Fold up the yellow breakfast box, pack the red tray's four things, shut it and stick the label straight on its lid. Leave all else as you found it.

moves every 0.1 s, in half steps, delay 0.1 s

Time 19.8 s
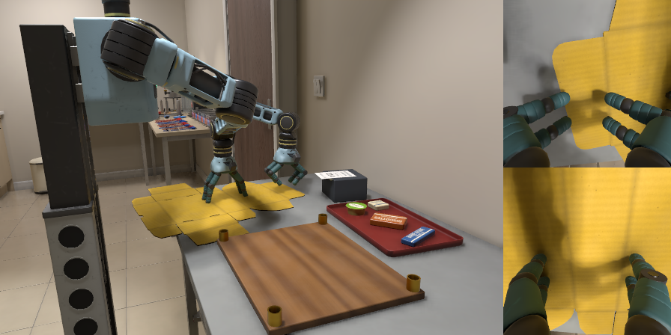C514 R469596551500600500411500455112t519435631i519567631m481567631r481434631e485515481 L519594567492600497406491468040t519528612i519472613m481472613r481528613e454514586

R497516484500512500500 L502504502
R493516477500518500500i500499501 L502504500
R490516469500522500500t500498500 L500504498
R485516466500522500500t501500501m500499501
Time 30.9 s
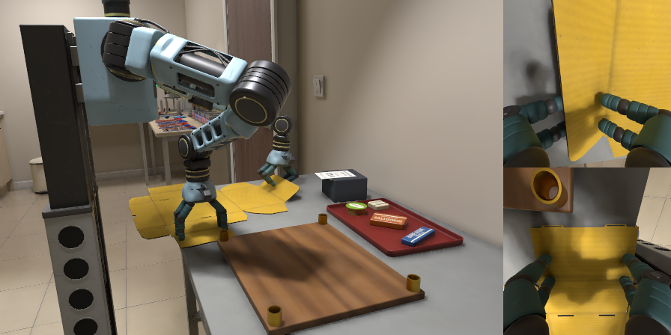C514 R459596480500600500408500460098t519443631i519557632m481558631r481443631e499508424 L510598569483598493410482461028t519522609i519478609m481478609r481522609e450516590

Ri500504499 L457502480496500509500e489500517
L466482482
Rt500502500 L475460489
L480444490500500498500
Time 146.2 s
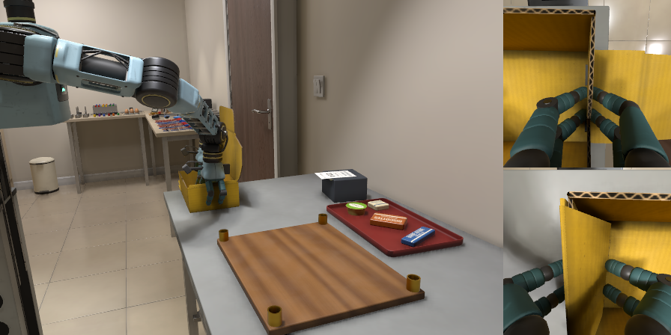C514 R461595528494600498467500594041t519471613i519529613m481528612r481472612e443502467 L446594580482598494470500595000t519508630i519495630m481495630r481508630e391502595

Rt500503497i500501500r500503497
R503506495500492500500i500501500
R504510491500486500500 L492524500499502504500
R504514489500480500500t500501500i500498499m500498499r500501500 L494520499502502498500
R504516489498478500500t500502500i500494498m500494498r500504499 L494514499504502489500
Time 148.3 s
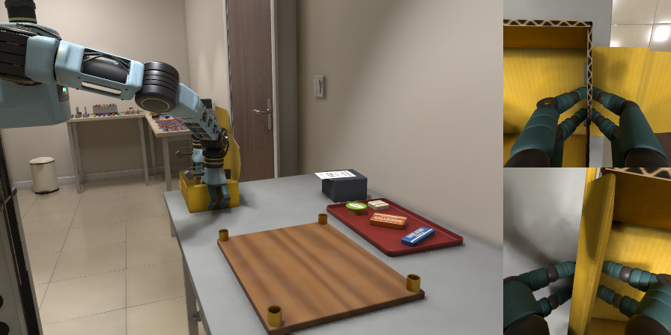C514 R461599527494600496462502592027t519481609i519524609m481520610r481474610e442504468 L446594581496600499470500595000t519508629i519495630m481494631r481507632e386498602

R499500494t500505500m500500499r500499500
Rt500503498i500495498m500496497r500504498
Rt500509493i500486492m500487490r500514492
Rt500514488i500479485m500479483r500522485
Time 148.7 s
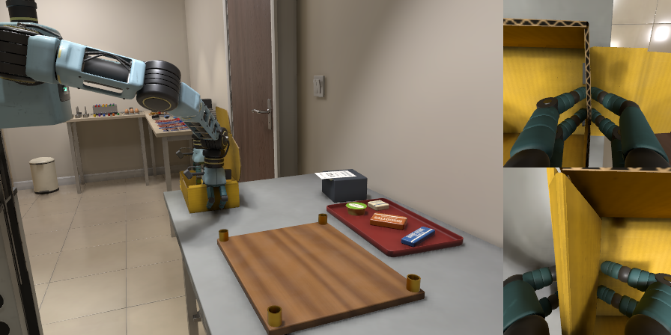C514 R462599526494600496469501595020t519483609i519519607m481517608r481479608e442504467 L446594580496600499470500595000t519508629i519495630m481494631r481507632e386498602

Rt500515487i500481485m500479483r500520485
Rt500517487i500487492m500483488
Rt500516488i500492496m500487493
R498498500507504503500i500493497m500489493r500515488
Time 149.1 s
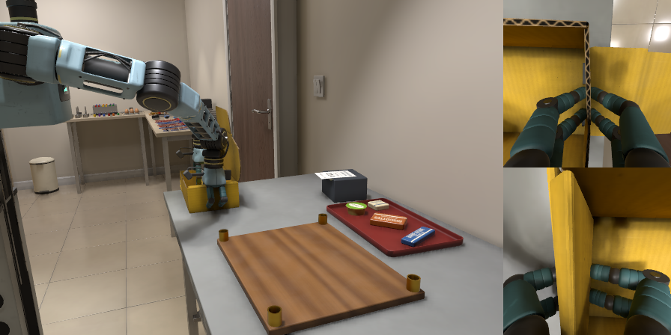C514 R462599526495600495468503595006t519486608i519508602m481507605r481484606e442504467 L446594580496600499470500595000t519508629i519495630m481494631r481507632e386498602

hold
hold
Lt500486494i500521488m500527482r500473483
hold
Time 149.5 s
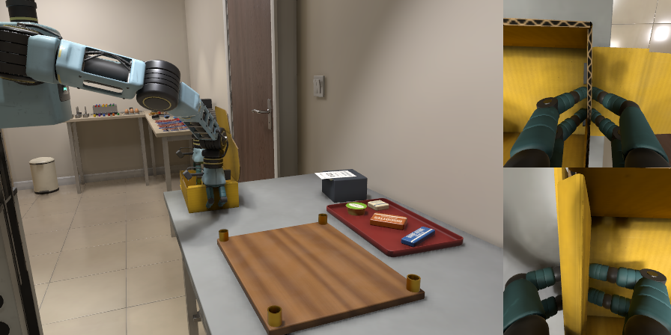C514 R461599526495600494468504595004t519487608i519508603m481506605r481485606e442504468 L446594581496600499470500595000t519508630i519495630m481495631r481507632e386498602

hold
R500496500
hold
R500496498
Rt500514487i500493495m500491493r500514487
R500498500
R500500500
hold
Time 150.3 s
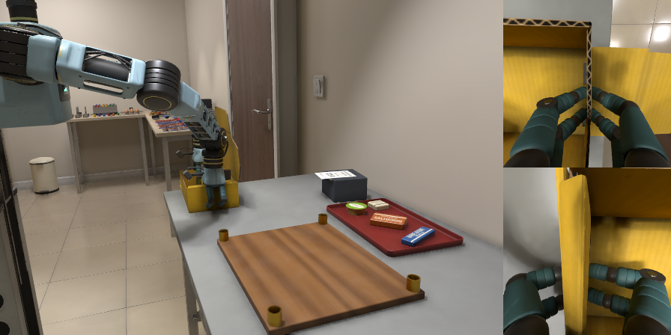C514 R462599526495600494468504595003t519488608i519507603m481506606r481486606e442504468 L446594581496600499470500595000t519508630i519495630m481495631r481507632e386498602

hold
hold
R498502500509494504500t500511490i500498498m500495497r500511490
R498504500509484506500t500509492i500501501m500499500r500507493
R496506501507474507500t500507493i500504502m500502501r500505495
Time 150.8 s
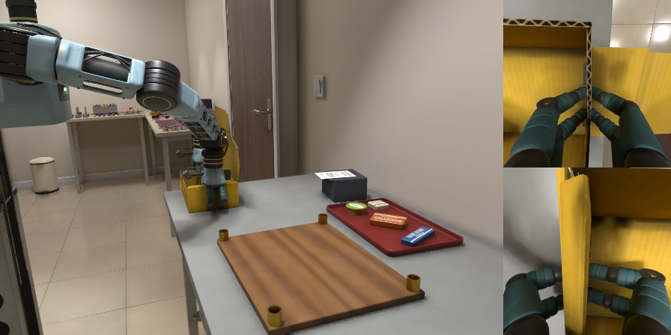C514 R462599526496600494465504594004t519488607i519508604m481506606r481485606e442504467 L446594581496600499470500595000t519508630i519495630m481495631r481507632e386498602

R495510503507472507500t500506494i500504502m500503502r500504496
R495512503507474505500t500505495i500503502m500504502r500503496
R496516503507478503500t500504497i500502501m500504502r500503497
R496520503505482503500t500503498m500498497
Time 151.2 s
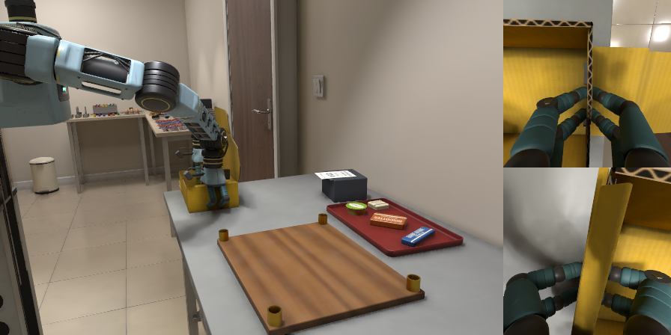C514 R461599526495600495453502588008t519489606i519513606m481509608r481482606e442505467 L446594580496600499470500595000t519508630i519495630m481495631r481507632e386498602

R498522502505484503500t500502500i500500499m500498496r500503499
R498526502505486503500t500501500
R498528502504486501500m500500499
R498528500502488502500
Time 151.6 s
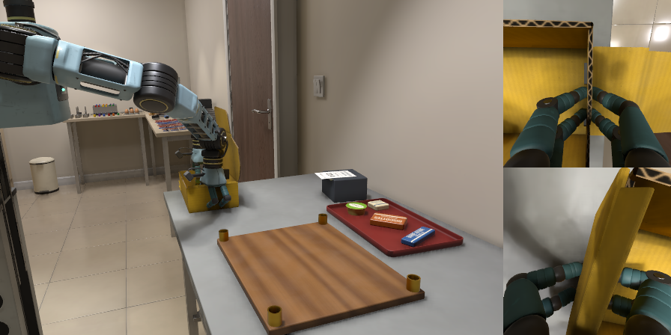C514 R461599526495600495447502585009t519489607i519513605m481507605r481479607e441505468 L446594580496600499470500595000t519508630i519495630m481495631r481507632e387498601

Rm500501501r500505498
hold
Ri500501500
hold
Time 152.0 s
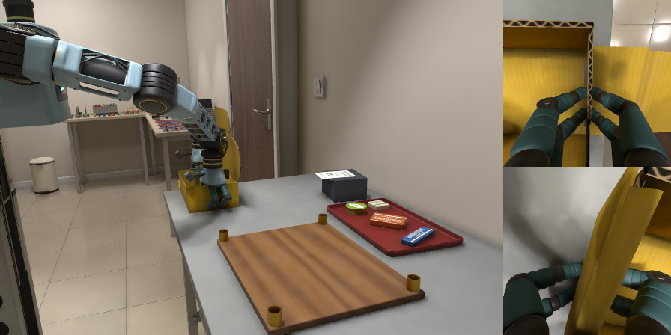C514 R461600526495600494445502584009t519489607i519514606m481508605r481479607e441506469 L445594580496600499470500595000t519508630i519495630m481495631r481508632e387498601

Rr500505498
Rt500501500r500504499
R496526499505496503500r500501500
R496526499505494503500t500499500i500501500m500501500r500499500
R497528496t500497500i500503500m500503500r500498501
R497528496502494502500t500495500i500505500m500506500r500498502 Lt500487494i500520489m500528482
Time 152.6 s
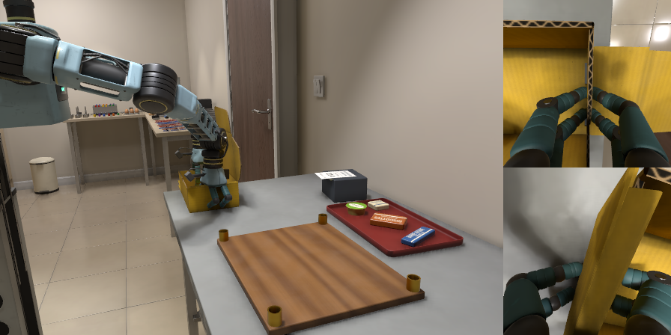C514 R461600527495600495444501583011t519488607i519515606m481509605r481477608e441506469 L446594580496600499470500595000t519508630i519495630m481495631r481508632e386498602

R497528495502492502500t500490501i500505502m500511502r500496504
Ri500505502m500511502r500496504
Rt500495502i500504503m500508503r500496504
Rm500505502
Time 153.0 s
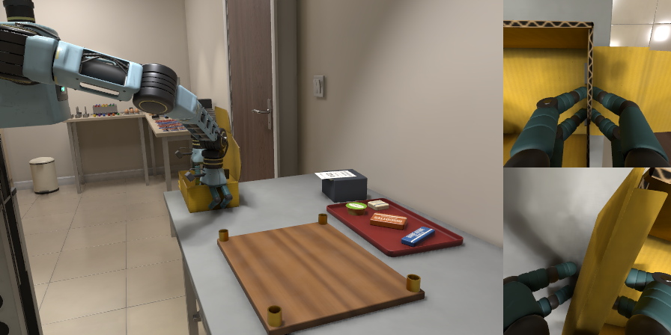C514 R461600527495600495443501582026t519478608i519520607m481519607r481473611e441506468 L446594580497600499470500595000t519508630i519495630m481495631r481508632e387498602

Rr500498502
hold
hold
R498522492496508499500t500505500i500495500m500495500 Lm500528481r500472482
R500516492491520496500
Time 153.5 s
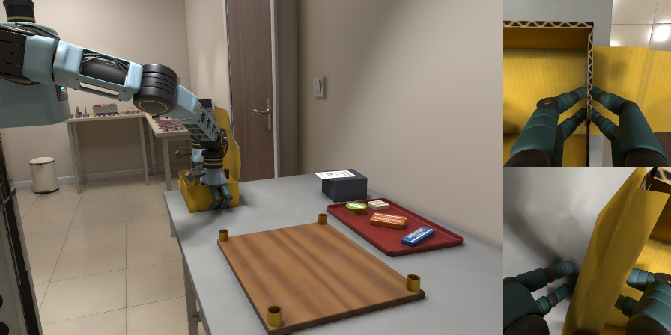C514 R461600527495600495443501582026t519479609i519521609m481521609r481471614e441506468 L446594580497600499470500595000t519508630i519495630m481495631r481508632e387498602

R500512492487530495500t500505500e490500522
R500506492486534493500t500505500i500495501m500495501
R501500494486536493500t500505500i500495501m500496501
R501496494486536491500t500505500i500495500m500495500
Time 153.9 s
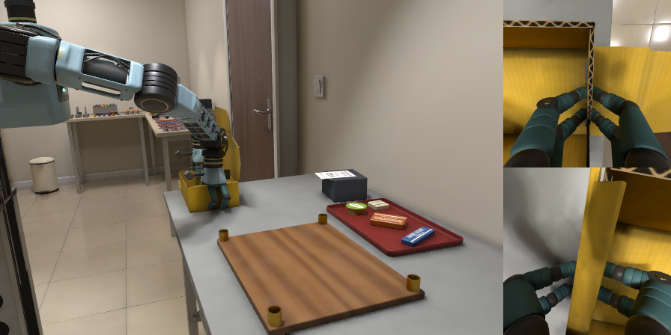C514 R462600526496599489458508590014t519486609i519516609m481515609r481471614e440505471 L446594580496600499470500595000t519508630i519495630m481495631r481507632e386498602

R501494496489528494500t500505500i500501500m500495500
R499494496t500500499m500495500
R498494498498508498500t500499499m500497500
R498496498t500507495i500489494m500492494r500512496
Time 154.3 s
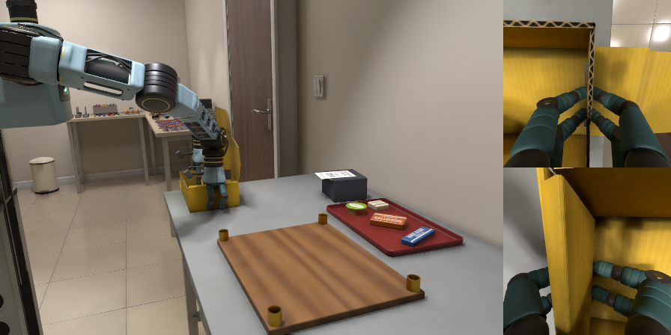C514 R462599526497599484469514594014t519486610i519516610m481511610r481471614e439505473 L446594581496600499470500595000t519508630i519495630m481495631r481507632e386498602

Rt500513490i500481486m500485486r500523488
Rt500517486i500477480m500481480r500528481
Ri500485486m500484484r500519486
Rt500518487i500483487m500483485r500511491
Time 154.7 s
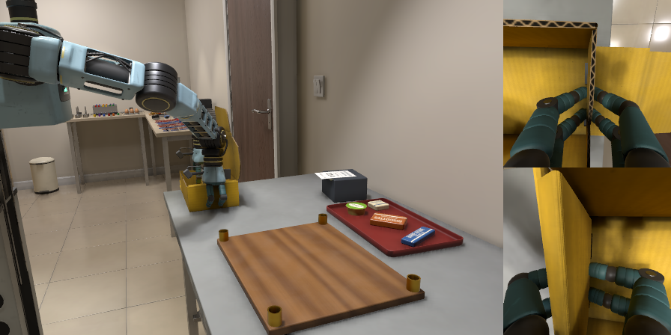C514 R462599526497599484469514594002t519489608i519507605m481507606r481487607e439505473 L446594581496600499470500595000t519508630i519495630m481495631r481507632e386498602

R498500498507502503500r500510491
R498500498515502503500t500517487
R498500498520504506500
R500498498524504505500
R500498500524504507500
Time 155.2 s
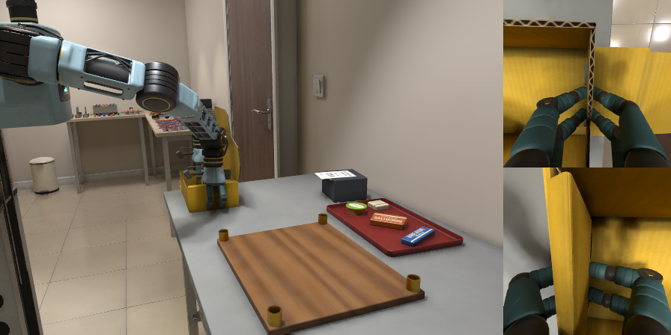C514 R462599526496599490468508595002t519489609i519507607m481506607r481486607e441504469 L446594581497600499470500595000t519508630i519495630m481495631r481507632e386498602

R500496500526506507500
Rt500518485i500484484r500512489
hold
R500500500511506506500
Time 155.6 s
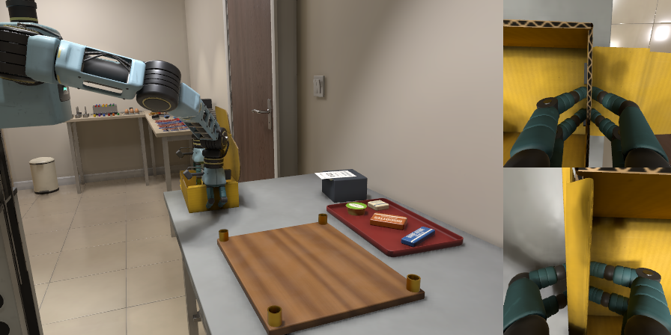C514 R461599526494600498468500595002t519488610i519506608m481505608r481486608e443504465 L446594581497600499470500595000t519508630i519495630m481495631r481507632e386498602

Rt500518484i500483482
hold
hold
hold
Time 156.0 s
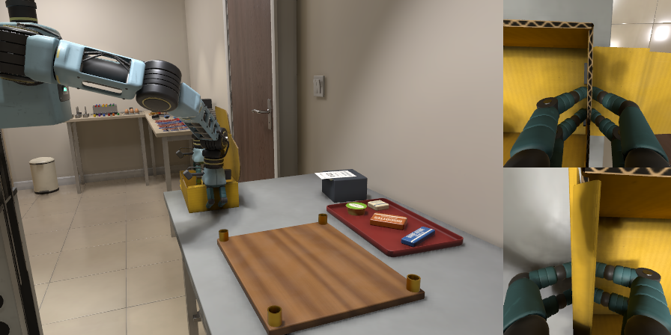C514 R461599526493600500469498595002t519488610i519506608m481505609r481486608e443504464 L446594580497600499470500595000t519508630i519495630m481495631r481507632e386498602

R500502498498504502500
R500504498492504500500
R499506496483504497500
R499508496481504498500
